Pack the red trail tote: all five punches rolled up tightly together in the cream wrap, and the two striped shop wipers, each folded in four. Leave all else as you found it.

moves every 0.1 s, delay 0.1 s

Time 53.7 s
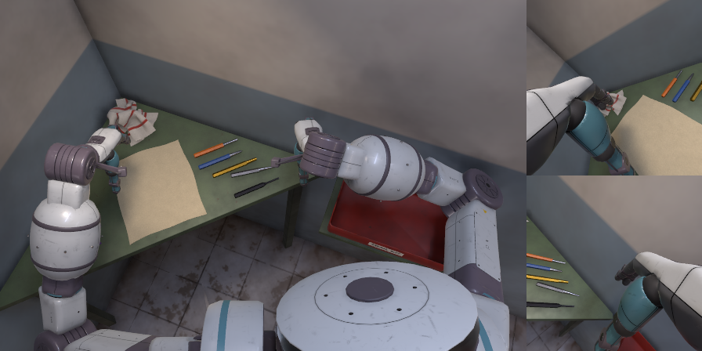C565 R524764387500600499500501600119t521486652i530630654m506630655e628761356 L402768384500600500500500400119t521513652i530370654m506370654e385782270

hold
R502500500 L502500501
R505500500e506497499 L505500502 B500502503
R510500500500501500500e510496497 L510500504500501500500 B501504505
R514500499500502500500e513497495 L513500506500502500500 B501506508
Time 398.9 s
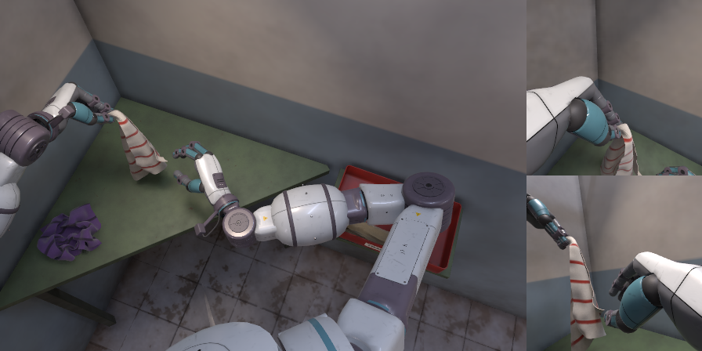C565 R443767382425549545511443581030t521533653i530583655m506583654e595746347 L406724395552582523539500408000t520450653i530438655m506442653e330723266

hold
hold
hold
hold
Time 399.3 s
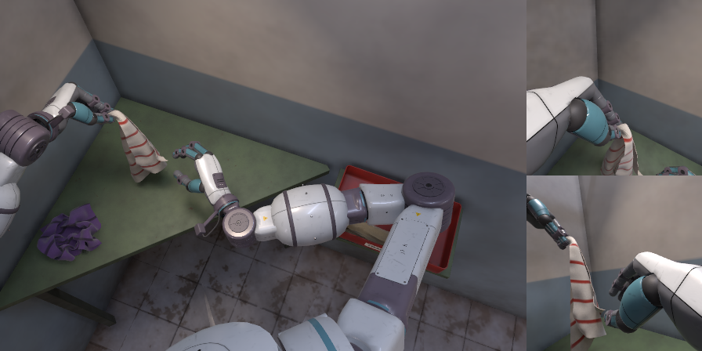C565 R443767382425549545511443581030t521533653i530583655m506583654e595746347 L406724395552582523539500408000t520450653i530438655m506442653e330723266

hold
hold
hold
hold
hold
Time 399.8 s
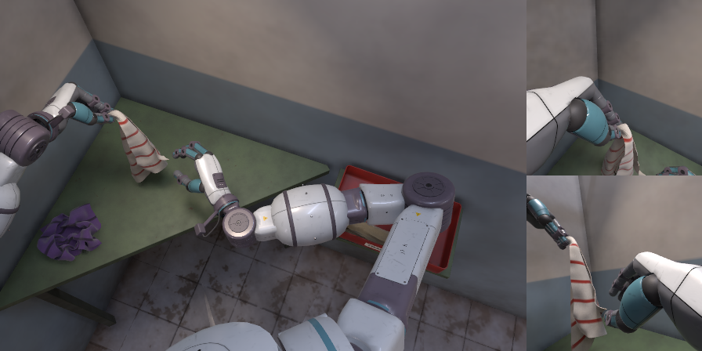C565 R443767382425549545511443581030t521533653i530583655m506583654e595746347 L406724395552582523539500408000t520450653i530438655m506442653e330723266

hold
hold
hold
hold
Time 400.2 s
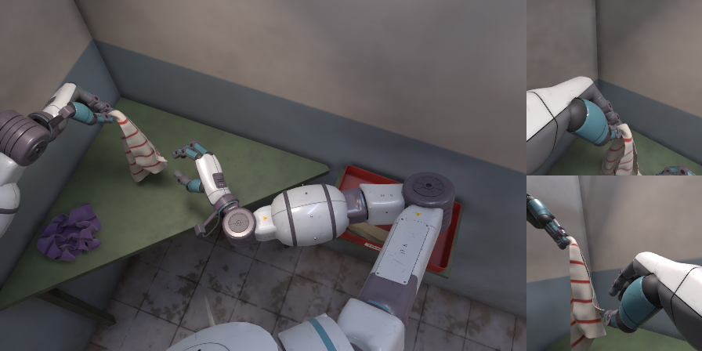C565 R443767382425549545511443581030t521533653i530583655m506583654e595746347 L406724395552582523539500408000t520450653i530438655m506442653e330723266

hold
hold
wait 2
R497502502
R494504504
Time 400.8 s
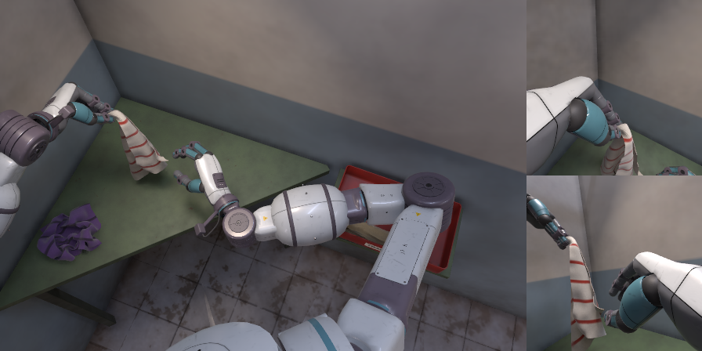C565 R443767382425549545511443581030t521533653i530583655m506583654e595746347 L406724395552582523539500408000t520450653i530438655m506442653e330723266

R490507506
R488508507
R487508508e487505507
R487508509e486504507
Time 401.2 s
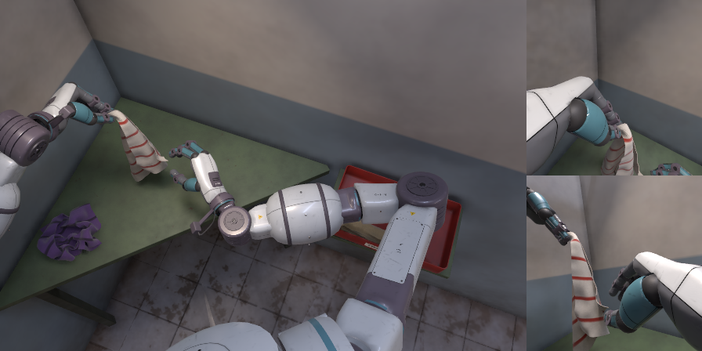C565 R439769385425549545511443581030t521533653i530583655m506583654e592749348 L406724395552582523540500408000t520450653i530438655m506442653e330723266

R486509508e486505506
R487509508e487506504
R490508506e489506503
R493505505e493504503
